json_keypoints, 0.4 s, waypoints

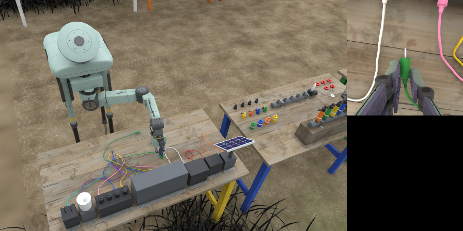R 754 299 905, 20 2 -98, 15 -99 1, 14. Base. Camera 1774 -197 2399, -62 34 -71, 42 90 7
{"arm": {"points": [729.9, 295.9, 1022.4, 751.1, 315.2, 904.7, 756.0, 282.0, 904.9]}, "base": [0.0, 0.0, 0.000]}

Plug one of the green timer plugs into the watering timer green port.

{"arm": {"points": [781.9, 303.1, 1000.2, 806.9, 313.2, 882.8, 807.0, 293.2, 882.8]}}
